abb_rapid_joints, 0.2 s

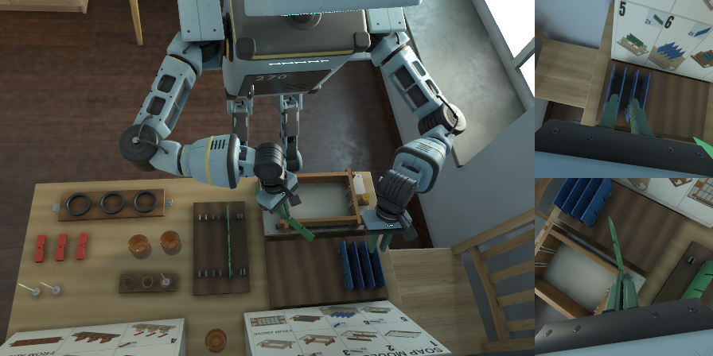R joints 98 35 -77 115 -116 79 39, 498 -73 932, 31 26 -91, 63 -78 -1, 2. L joints 97 30 -68 90 -125 86 49, 634 157 943, 42 -3 -90, -9 -100 -1, 22. Torso joints 424. Base. Camera 861 -299 1914, -43 18 -88, 18 98 11
T_ROB_R: MoveAbsJ [98.4,35.0,-77.2,114.8,-115.5,79.2,39.2], vmax, fine, tool0;
T_ROB_R: g_MoveTo 2.4;
T_ROB_L: MoveAbsJ [96.8,30.1,-68.4,89.9,-125.2,85.8,48.7], vmax, fine, tool0;
T_ROB_L: g_MoveTo 21.6;
Set_torso [424.4];
Set_base [0.0,0.0,0.0];

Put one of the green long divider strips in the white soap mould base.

T_ROB_R: MoveAbsJ [99.8,32.3,-78.7,113.3,-112.6,76.6,31.5], vmax, fine, tool0;
T_ROB_R: g_MoveTo 0.2;
T_ROB_L: MoveAbsJ [97.0,30.1,-68.4,89.9,-125.2,85.8,48.5], vmax, fine, tool0;
Set_base [0.0,-0.1,0.0];
